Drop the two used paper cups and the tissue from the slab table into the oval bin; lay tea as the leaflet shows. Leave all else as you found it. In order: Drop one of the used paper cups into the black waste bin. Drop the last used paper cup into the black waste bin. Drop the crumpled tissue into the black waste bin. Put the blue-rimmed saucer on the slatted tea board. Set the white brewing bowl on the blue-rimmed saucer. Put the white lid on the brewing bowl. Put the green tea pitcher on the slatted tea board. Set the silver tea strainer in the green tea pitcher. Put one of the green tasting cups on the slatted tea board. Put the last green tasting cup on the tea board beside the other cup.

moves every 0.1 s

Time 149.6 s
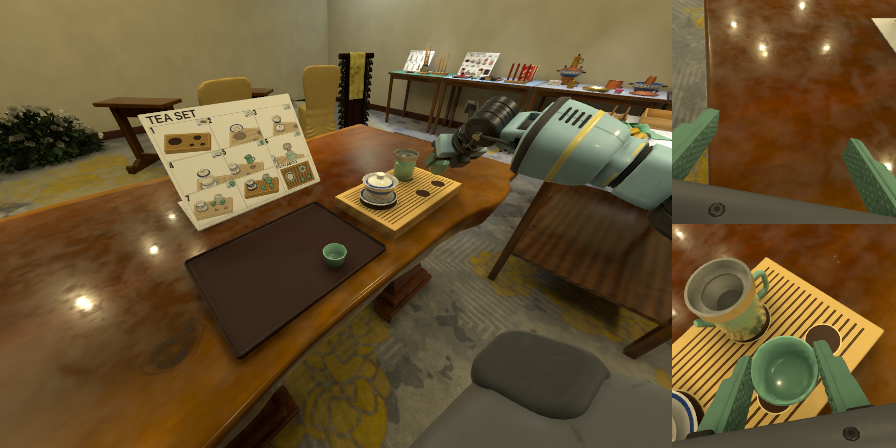C538 R578575412494570571600500509050e622543309 L376562264468560573593504537105e382552151 E467538

R516522511
R508513505
hold
hold
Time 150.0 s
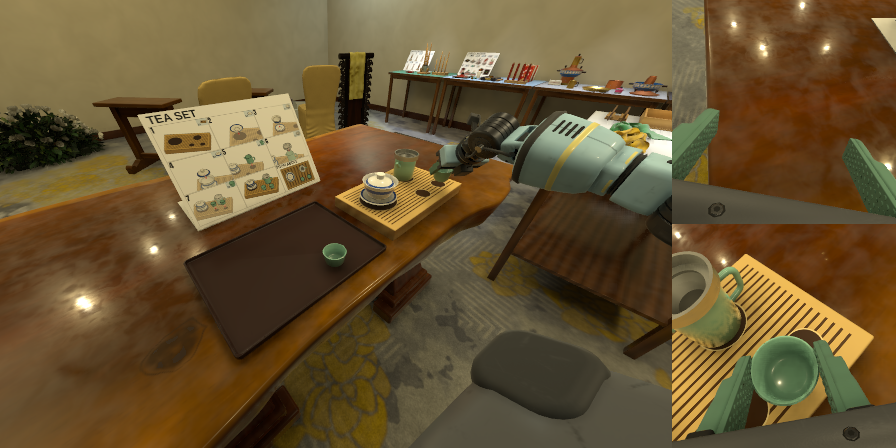C538 R582581415494570571600500509050e622545309 L376562264468560573593504537105e382552151 E467538

hold
hold
R503502509500499500500
R506506518
R507511521e488497511
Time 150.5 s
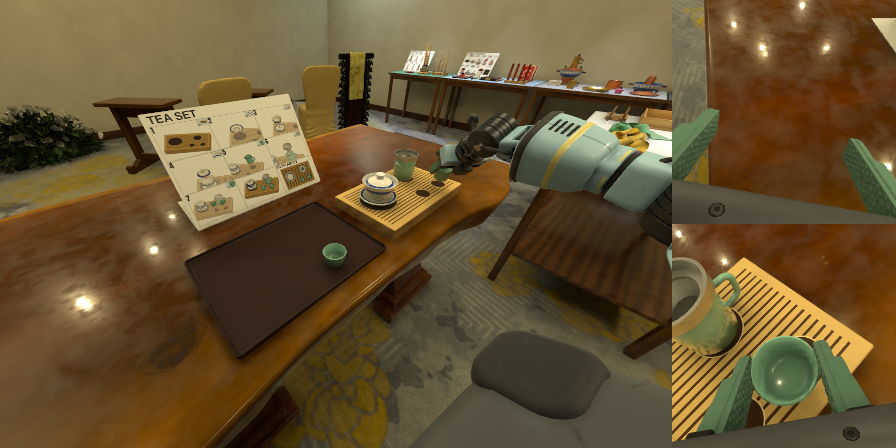C538 R583582419493570571600500510050e620545311 L376562264468560573593504537105e382552151 E467538

R507514519
R505514512
R502514504500500500518
R501508501
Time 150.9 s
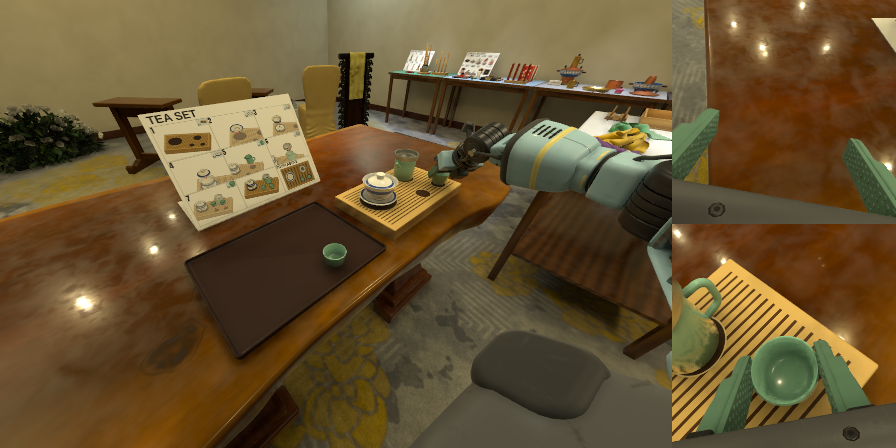C538 R585589425493570571600500510057e617545314 L376562264468560573593504537105e382552151 E467538

R500503500
hold
hold
hold
R501492494
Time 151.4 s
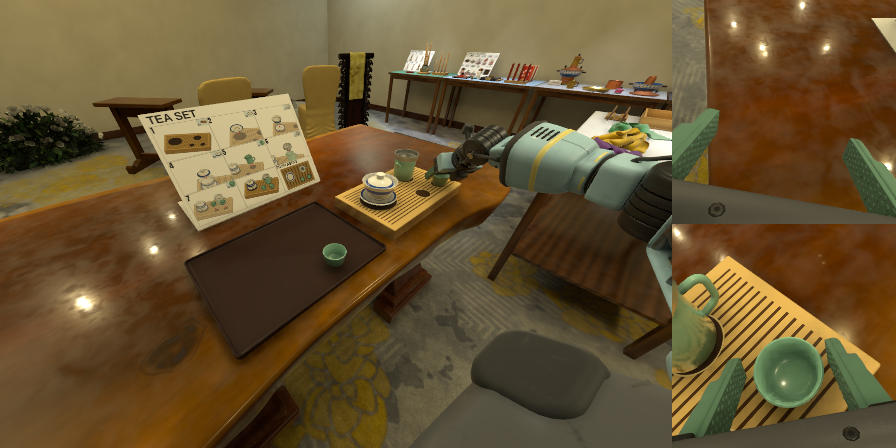C538 R585589425493570571600500510068e616545314 L376562264468560573593504537105e382552151 E467538

R501482488
R502471483
R500465480500499500508
R490469474500496500500
